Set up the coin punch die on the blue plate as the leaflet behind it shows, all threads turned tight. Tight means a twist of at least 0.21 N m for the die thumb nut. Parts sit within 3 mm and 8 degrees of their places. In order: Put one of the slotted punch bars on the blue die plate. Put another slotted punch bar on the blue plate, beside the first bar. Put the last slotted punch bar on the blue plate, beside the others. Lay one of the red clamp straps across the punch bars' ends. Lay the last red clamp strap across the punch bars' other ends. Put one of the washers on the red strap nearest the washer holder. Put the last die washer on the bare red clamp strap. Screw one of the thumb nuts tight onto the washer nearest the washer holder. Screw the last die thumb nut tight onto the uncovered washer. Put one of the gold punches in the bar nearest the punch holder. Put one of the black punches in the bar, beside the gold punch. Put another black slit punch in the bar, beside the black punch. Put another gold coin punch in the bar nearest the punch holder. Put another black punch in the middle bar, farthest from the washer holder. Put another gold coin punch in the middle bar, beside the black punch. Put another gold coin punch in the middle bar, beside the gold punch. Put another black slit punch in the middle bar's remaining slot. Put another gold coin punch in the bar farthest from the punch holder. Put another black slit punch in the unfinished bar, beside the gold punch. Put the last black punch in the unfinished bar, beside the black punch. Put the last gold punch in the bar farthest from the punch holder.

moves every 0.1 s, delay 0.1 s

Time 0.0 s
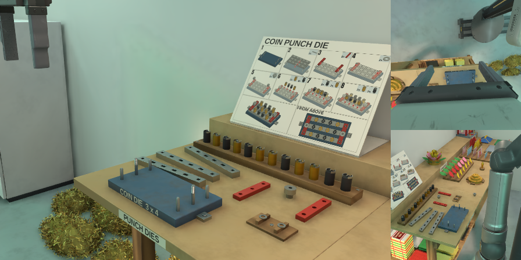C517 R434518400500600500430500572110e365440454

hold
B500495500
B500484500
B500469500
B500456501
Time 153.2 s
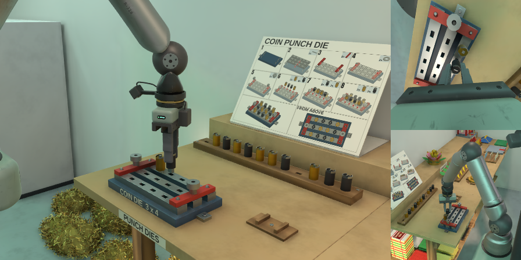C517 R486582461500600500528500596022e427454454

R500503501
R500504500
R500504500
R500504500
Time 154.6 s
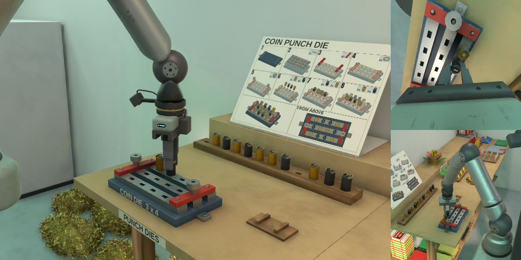C517 R486586461500600500528500596031e430457455

hold
hold
hold
R500488500
R501476500
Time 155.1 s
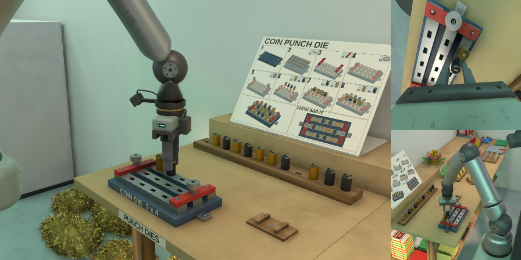C517 R486586461500600500528500596030e430457455

R504471500
R511474499499500499500
R527482496498499497500
R544492494498498494500
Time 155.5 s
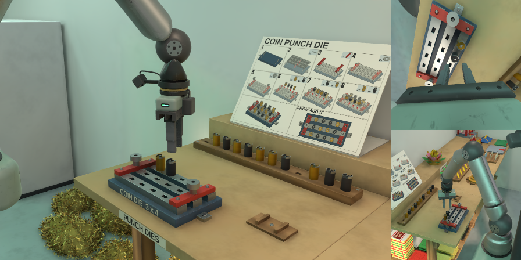C517 R490574461502600500527500596030e424452453

R553499493498498493500
R555501492498498493500
R556503493498498492500
R557504493498498492500
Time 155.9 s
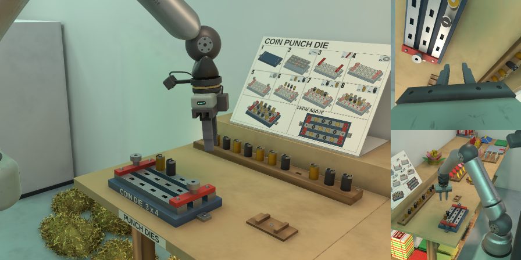C517 R512573458511599497524500597030e433459454

R557504493498498492500
R557505494498498492500
R557505494499498491500
R557505495499498491500
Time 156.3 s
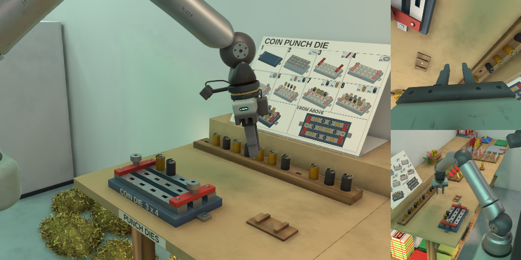C517 R537575456523597495521500598030e445470455

R556506495498498492500
R556507496498497492500
R557508495499497491500
R556508495499498491500
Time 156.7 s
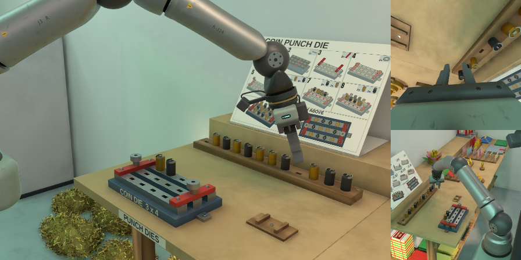C517 R559577455533594494518500598030e457485454

R553509496499498492500
R548509497499498493500
R536508498499499494500
R524507499499499496500
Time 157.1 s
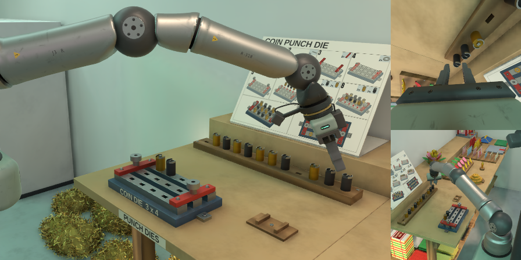C517 R582581453543590493515500599030e468508451

R512504500
hold
hold
hold
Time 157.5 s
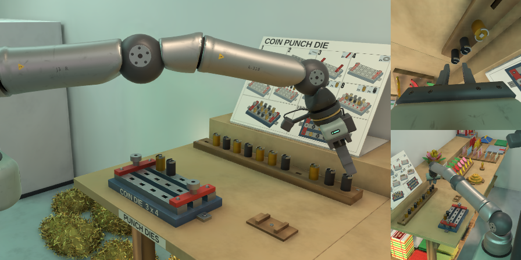C517 R588583453546589493514500599030e472522448

R500506500
R500512500
R500515500
R500513500
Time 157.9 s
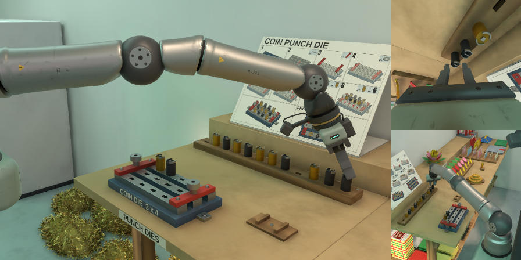C517 R588586453546588493514500599030e472522448

R500510500
R500507500
R500503500
hold
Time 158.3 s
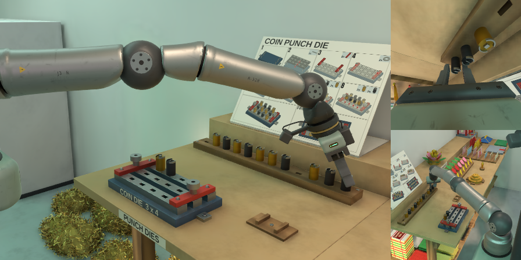C517 R588590453546588493514500599030e472525448

hold
hold
R500500500500500500470
hold
hold
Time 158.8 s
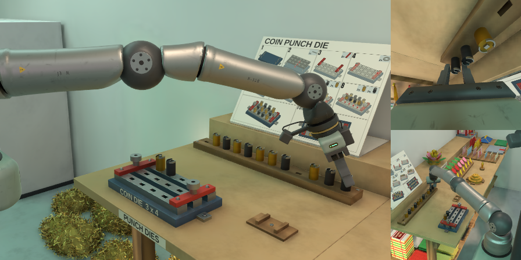C517 R588590453546588493514500599028e472525448

hold
R500493500
R500481500
R499471500
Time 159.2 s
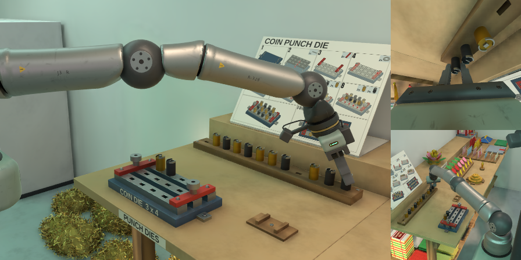C517 R588589453546589493514500599022e472524448

R496468500
R490472500
R479482501
R471489501
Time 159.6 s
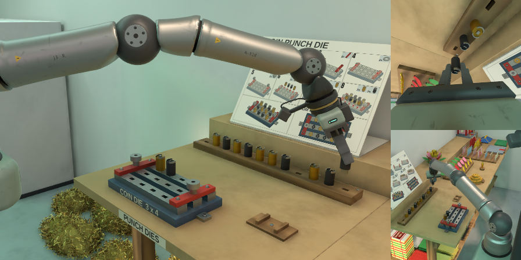C517 R586577453546588493514500599022e470512449

R464492501500500500500
R454494501
R446495502
R443497501
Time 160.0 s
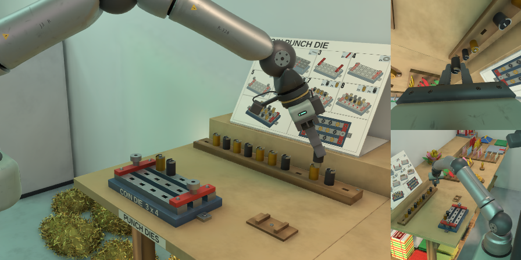C517 R567573453547588493514500599022e459487454

R443499500
R444500501
R444501502
R444502502
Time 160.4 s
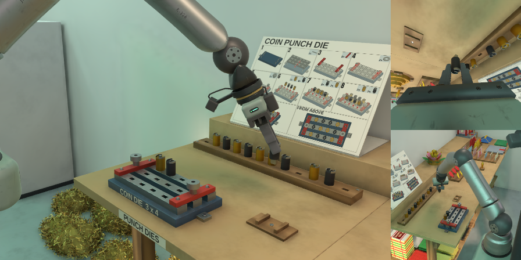C517 R546572453547588493514500599022e444468456

R444503501
R444504501
R444504502
R445505502
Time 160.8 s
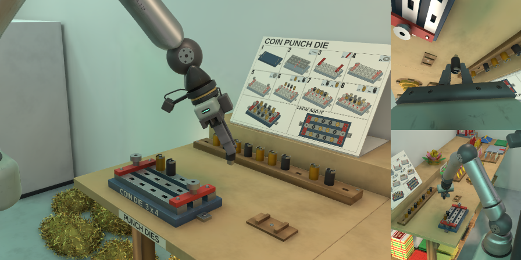C517 R518573454547588493514500599022e429457457

R448508501
R454511501
R465514501
R482516500
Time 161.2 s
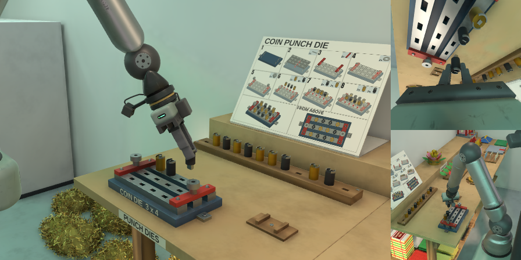C517 R496577454547588493514500599022e418451460

R495515500
hold
hold
hold
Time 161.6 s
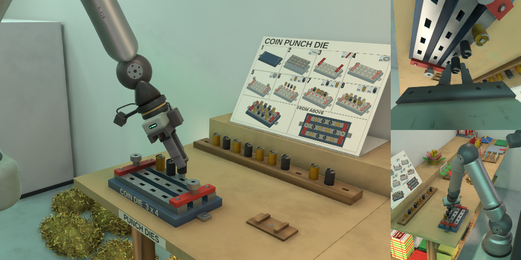C517 R494582454546588493514500599022e419453462

hold
R500501500
R500502500
R500503500
R500503500
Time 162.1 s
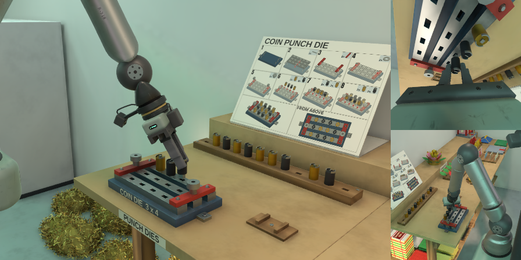C517 R494582454546588493514500599022e419453462

R500504500
R500504500
R500504500
R500505500
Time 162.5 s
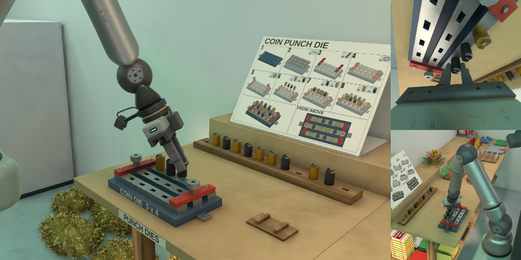C517 R494584454546588493515500599022e421454462

R500505500
R500504500
R500503500
hold
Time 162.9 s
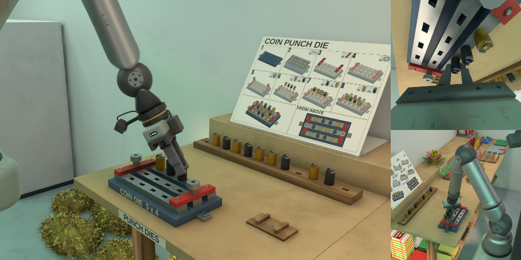C517 R494586454546588493514500599022e423455463

hold
R500501500500500500510
R500501500500500500508
hold
hold
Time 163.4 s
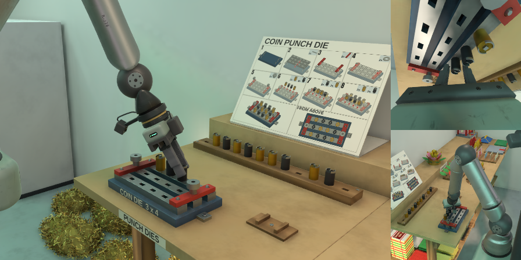C517 R494586454546588493515500599030e423455463

hold
hold
R500489500
R500477500
R500471501
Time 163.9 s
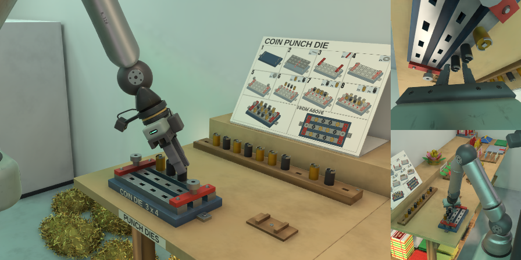C517 R494585454546588493514500599030e422454463

R502472505
R506480517501500503500
R511490531501500506500
R515498541501500508500
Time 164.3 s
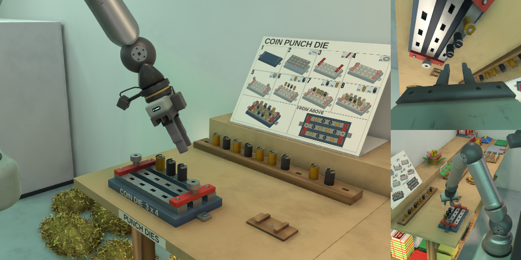C517 R495573459544590494514499599030e413450461

R515502546501500509500
R516504547502500509500
R516505547502500509500
R515505547502500509500e521519515
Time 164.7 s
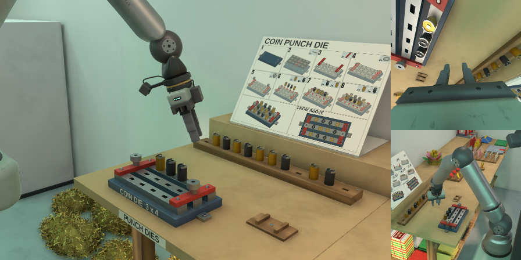C517 R502574479531595496515500599030e418455469

R515506548502500509500
R515507547502500509500
R515508547502500509500
R515508547502500509500
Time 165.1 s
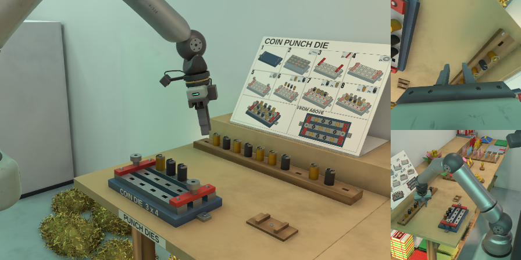C517 R508576500517598497515500599030e427465477

R514509546502500509500
R513509543502499508500
R512509538502500506500
R509508528501500505500
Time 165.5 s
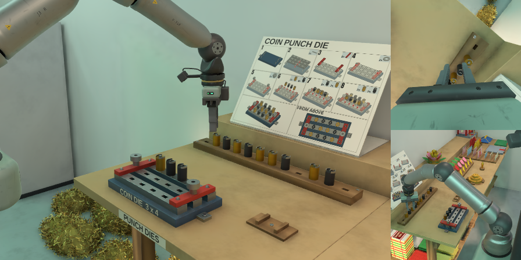C517 R514580520504600499515500599030e437479485

R506508518501500503500
R503504508
hold
hold
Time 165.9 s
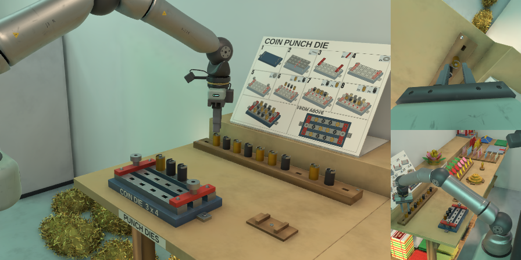C517 R516583527500600500515500599030e442488488

R500500500
R500501500
R500506500
R500512500
R500514500
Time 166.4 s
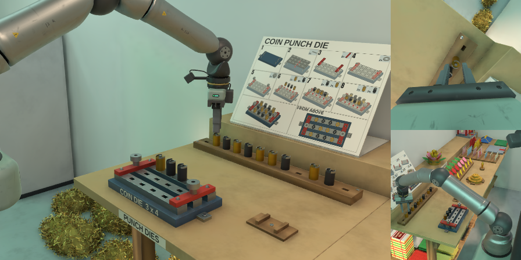C517 R516584527500600500515499599030e442489488

R500514500
R500511500
R500507500
hold
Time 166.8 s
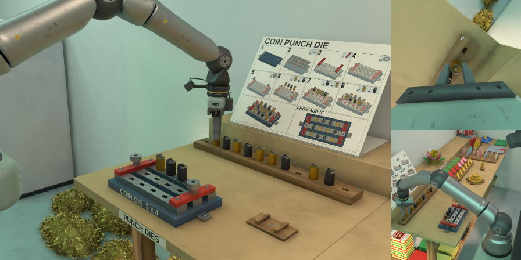C517 R516590527500600500515500599030e443491489

hold
hold
R501500500500500500470
hold
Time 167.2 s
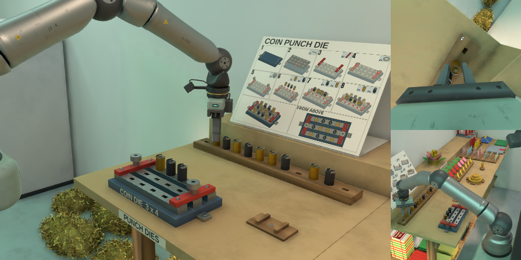C517 R516590527500600500515499599030e443492489

hold
hold
R500494500
R500482500
R499472499
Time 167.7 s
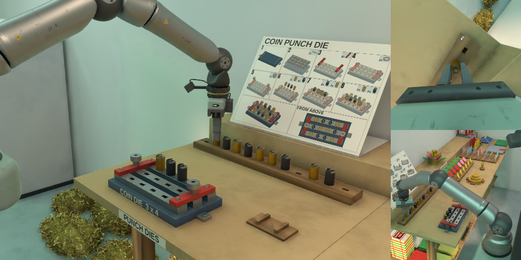C517 R516590527500600500515499599022e443492489

R499467497
R497472486
R493481469
R490489455500500501500
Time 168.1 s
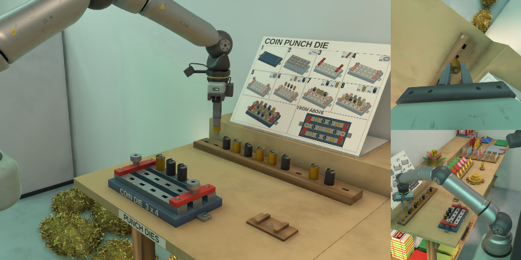C517 R515577524501600500515500599022e440484486

R489494449
R488496447
R488497446
R488499447
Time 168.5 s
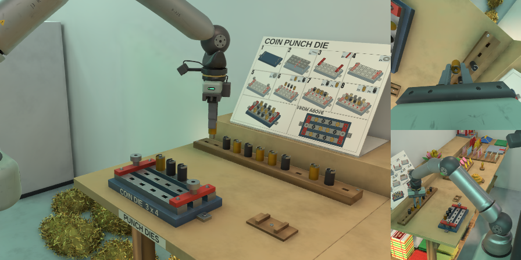C517 R511574503500600501515499599022e436471475

R488500447
R488500446
R489501446
R489503447
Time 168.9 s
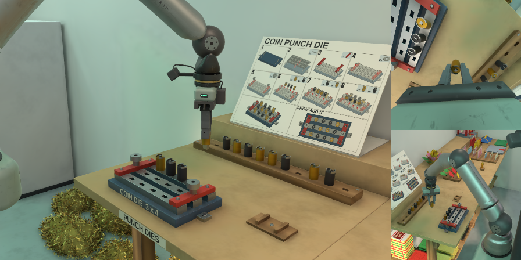C517 R506574479500600501515499599022e434463464

R488504447
R489505450
R490508456
R493511468
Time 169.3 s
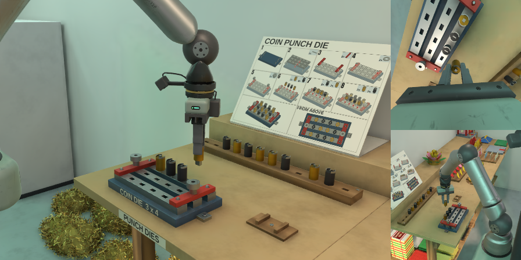C517 R501576456500600501515499599022e433458454

R496515484
R499513496
R500506499
hold
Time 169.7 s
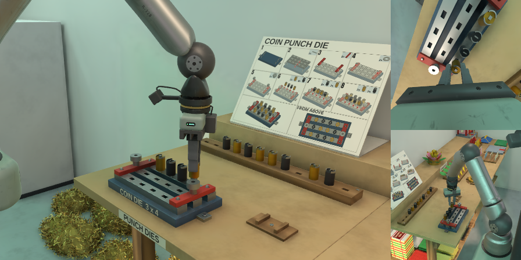C517 R500581447500600500515500599022e435459451

hold
hold
R500500501
R500502500
R500503500
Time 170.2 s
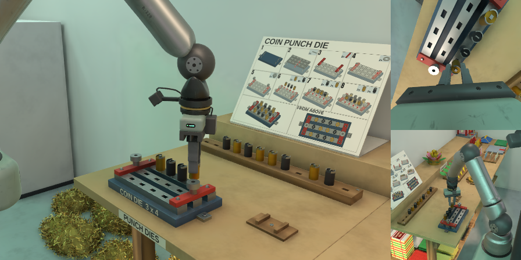C517 R500582447500600500515500599022e435460451

R500504500500501500500
R500504500
R500504500
R500504500
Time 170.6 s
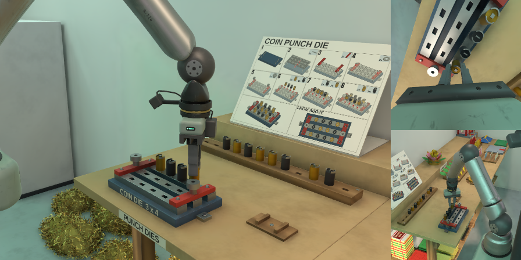C517 R500583447500600500516500599022e436460451

R500504500
R500504500
R500505500
R500504500
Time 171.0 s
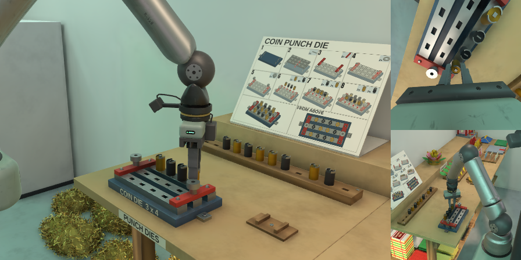C517 R500585447500600500516500599022e437461451

hold
hold
R500501500500500500510
R500501500500500500508
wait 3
